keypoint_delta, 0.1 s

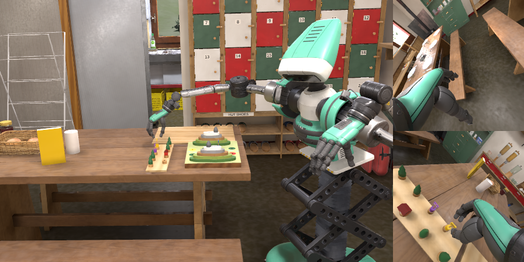R -223 603 1964, -4 100 -1, -96 -4 -28, 24, tips 15 27 125, 24 67 126, 7 66 125, -10 40 66, -21 39 60. L 354 408 998, 1 100 0, 96 -1 27, 96, tips 15 12 123, 21 -106 124, 4 -106 125, -13 -107 122, -28 -104 102. Base. Camera 693, -1 29 96, 100 3 0

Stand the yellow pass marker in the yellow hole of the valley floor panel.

R500505500t500500500r500500500l500500500 L500500500 B500500500
